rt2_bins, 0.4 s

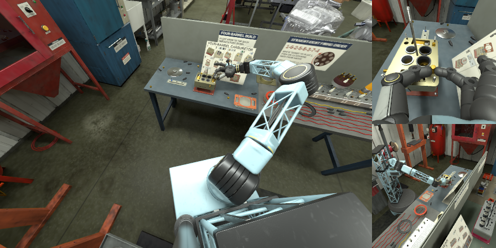R 896 -256 942, 45 76 -46, 87 -50 3, 4, tips 0 -17 158, 30 107 170, 0 11 160, -30 107 170. Base. Camera 24 188 1615, 53 -12 -84, -22 -98 0

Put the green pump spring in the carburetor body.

0 128 128 128 128 128 128 229 128 124 128 128 137 122 128 133 128 128 137 122 128 128 128
